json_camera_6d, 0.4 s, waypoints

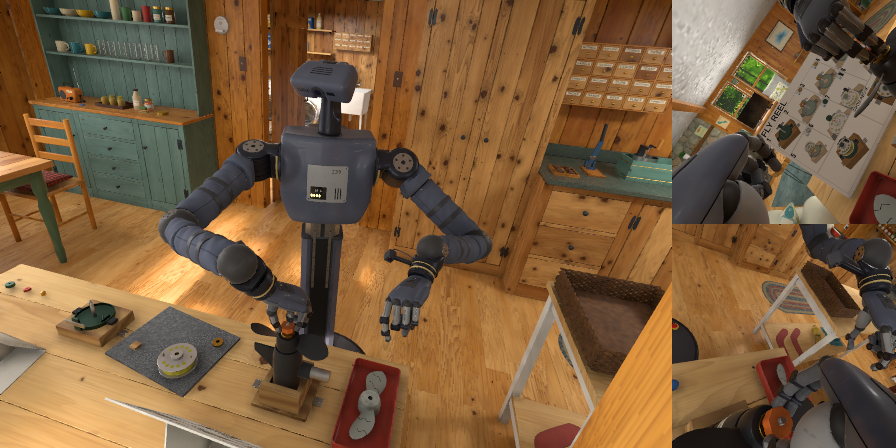R -105 226 813, -6 89 46, 92 -13 38, 24, tips 15 24 124, 23 64 125, 6 63 126, -10 43 56, -22 41 51. L 130 242 780, -11 99 -5, 62 11 78, 40, tips 16 -9 115, 15 -84 117, 6 -43 74, -10 -40 66, -21 -39 59. Base. Camera 806, 7 -89 -46
{"right": {"position": [-0.105, 0.226, 0.813], "rotation": [-0.396, -0.444, 0.804, 0.916, -0.130, 0.380], "gripper": 0.024, "thumb": [0.015, 0.024, 0.124], "index": [0.023, 0.064, 0.125], "middle": [0.006, 0.063, 0.126], "ring": [-0.010, 0.043, 0.056], "little": [-0.022, 0.041, 0.051]}, "left": {"position": [0.130, 0.242, 0.780], "rotation": [-0.780, -0.056, 0.624, 0.616, 0.112, 0.780], "gripper": 0.040, "thumb": [0.016, -0.009, 0.115], "index": [0.015, -0.084, 0.117], "middle": [0.006, -0.043, 0.074], "ring": [-0.010, -0.040, 0.066], "little": [-0.021, -0.039, 0.059]}, "base": [0.000, 0.000, 0.000]}

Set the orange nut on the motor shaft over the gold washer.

{"right": {"position": [-0.105, 0.228, 0.812], "rotation": [0.022, -0.458, 0.889, 0.997, 0.070, 0.012], "gripper": 0.009, "thumb": [0.016, 0.042, 0.120], "index": [0.022, 0.056, 0.123], "middle": [0.006, 0.054, 0.122], "ring": [-0.011, 0.043, 0.056], "little": [-0.021, 0.041, 0.052]}, "left": {"position": [0.130, 0.242, 0.780], "rotation": [-0.780, -0.056, 0.624, 0.616, 0.112, 0.780], "gripper": 0.040, "thumb": [0.016, -0.009, 0.115], "index": [0.015, -0.085, 0.116], "middle": [0.006, -0.043, 0.075], "ring": [-0.010, -0.040, 0.066], "little": [-0.021, -0.039, 0.059]}, "base": [0.000, 0.000, 0.000]}
